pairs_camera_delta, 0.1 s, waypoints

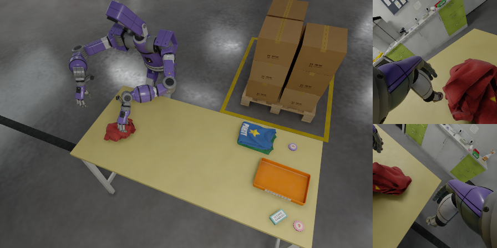R -695 -158 1695, 10 45 89, -26 87 -41, 49, tips 15 15 124, 21 79 125, 4 79 125, -13 80 122. L -423 16 1647, 5 59 81, 37 -76 53, 45, tips 15 -17 124, 21 -77 126, 4 -76 125, -12 -77 122. Base. Camera 1432, -5 -59 -80

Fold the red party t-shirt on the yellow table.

R: position x=+0 y=-1 z=+0 grip=+1 thumb thumb_x=+0 thumb_y=+0 thumb_z=+0 index index_x=+0 index_y=+0 index_z=+0 middle middle_x=+0 middle_y=-1 middle_z=+0 ring ring_x=+0 ring_y=+0 ring_z=+0 | L: position x=-14 y=+29 z=+34 rotation rx=-0.3 ry=-0.1 rz=+0.1 grip=-1 thumb thumb_x=+0 thumb_y=+0 thumb_z=+0 index index_x=-1 index_y=+0 index_z=+0 middle middle_x=+0 middle_y=+0 middle_z=+0 ring ring_x=+0 ring_y=+0 ring_z=+0 | base forward=+0 left=+0 turn_left=+0.0
